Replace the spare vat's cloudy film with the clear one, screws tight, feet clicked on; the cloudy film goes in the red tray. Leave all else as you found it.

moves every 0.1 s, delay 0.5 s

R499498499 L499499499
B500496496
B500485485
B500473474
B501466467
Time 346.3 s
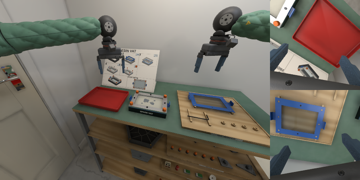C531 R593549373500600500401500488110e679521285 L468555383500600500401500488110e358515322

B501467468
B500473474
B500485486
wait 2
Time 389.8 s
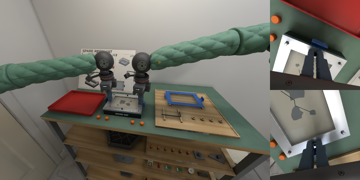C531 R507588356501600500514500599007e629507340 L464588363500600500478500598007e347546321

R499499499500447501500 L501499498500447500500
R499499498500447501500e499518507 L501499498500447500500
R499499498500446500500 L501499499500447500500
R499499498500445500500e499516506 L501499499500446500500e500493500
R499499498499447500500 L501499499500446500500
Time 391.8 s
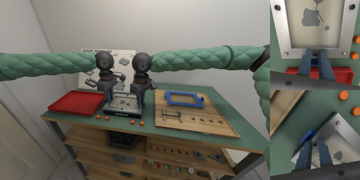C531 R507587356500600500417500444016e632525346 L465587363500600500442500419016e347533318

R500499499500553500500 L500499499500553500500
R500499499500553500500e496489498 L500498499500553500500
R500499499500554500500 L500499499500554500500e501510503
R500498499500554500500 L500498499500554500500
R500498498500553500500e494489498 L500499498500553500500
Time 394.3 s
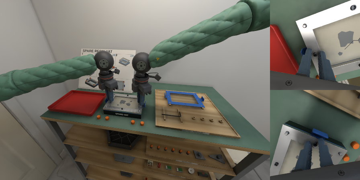C531 R507587356500600500542500409007e618479328 L465588363500600500571500430007e348556323

hold
R500499500500477500500 L501499500500477500500
R500499500500455500500e508524515 L501499500500455500500e501496501
R500499500500448500500 L501499499500448500500
R500499499500447500500 L501499499501447500500
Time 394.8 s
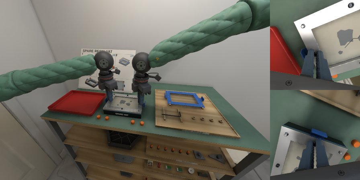C531 R507587356500600500542500409007e618479328 L464588363500600500571500430007e348556323

R500499499500446501500e508525514 L500499499500447500500e501495500
R500499499500445501500 L500499499500445500500
R500499499500446501500 L500499499500446500500
R500499499500447500500e505524512 L500499499500447500500e501494500
R499499499500445500500 L500499499500445500500
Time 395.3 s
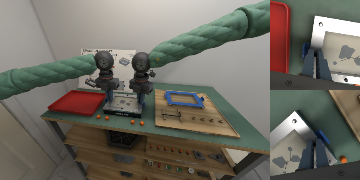C531 R507587356501600500592499460007e623488333 L465587363500600500600500495007e348553322

R499499498500447500500e503521511 L500499499500447501500
R499499498499447500500 L500499499500447501500
R499499498499446500500e503520509 L500499499501446500500e500494501
R499499499499446501500 L500499498501446500500
R499499499499446501500e503520509 L500499498500446500500e500494499
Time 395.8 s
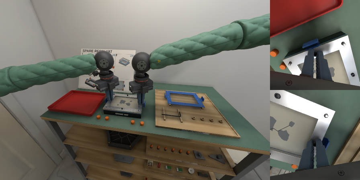C531 R507587356501600500581499558007e627500338 L464588363500600500556500583007e347549321

R499499499500447501500 L500499499500447500500
R499499499500447500500e501517508 L500499499500447500500
R499499498500447500500 L500499499500447499500
R499499498499446500500e501518507 L500499498500446499500e500493500
R499499498499446500500 L500499498500447500500
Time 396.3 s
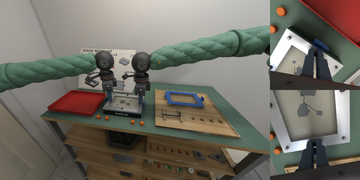C531 R507587356501600500492500600007e630509341 L464587363499600500458500591007e347544321

R499499499499447501500e501517507 L501499498500447500500
R499499499500446501500 L501499499500446500500
R500499499500446500500e500516506 L500499499500446500500e502492500
R500499499500447500500 L500499499500447500500
R500499499500446500500e498516506 L500499499501446500500
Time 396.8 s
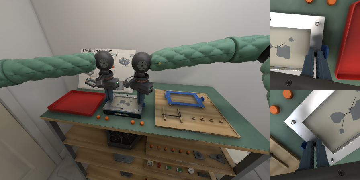C531 R507587356501600501411500546007e631517344 L464587363500600500401500513007e347539319

R500499499500447500500 L501499499501447500500
R500499498500447500500e498513505 L501498499500447499500e502492499
R500498499500462500500 L501497499500462499500
R500496499500484500500 L501496499500484500500
hold
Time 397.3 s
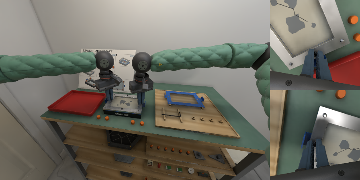C531 R507587356500600500414500449007e632525346 L464588363500600500437500422007e347534318

L501497499
L500498499
hold
hold
hold
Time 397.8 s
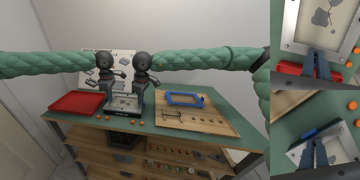C531 R507587356500600500453500412007e632527347 L465587363500600500487500401007e347530317

hold
L500498498
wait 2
R500500499 L500500499
R499501499500500500510 L499502499500500500510
R499501499500500500509 L499501500500500500509
R500499499
hold
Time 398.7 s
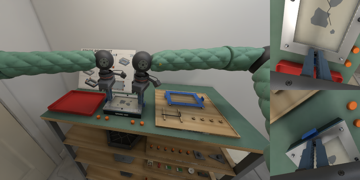C531 R507587356500600500453500412007e632527347 L465587363500600500487500401007e347530317

L501498498
R500494499 L500494498
R500489499500501500504 L500490499501502500500
R502489499500503500500 L501490498501515500500
R504491498500505500500 L502492497500529500500
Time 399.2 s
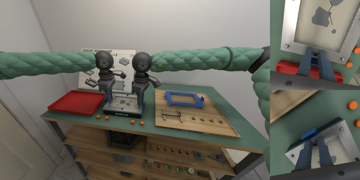C531 R507587356500600500453500412016e632528347 L464587363500600500487500401016e347530317

R507492498500508500500 L503494496500540500500e503508505
R510493497500509500500 L505495495500545500500e503509506
R512494497500510500500 L505496494500548500500e504511507
R513494497500511500500 L505496494500548500500e504511507
R515494496500512500500 L505497493500547500500e505511507
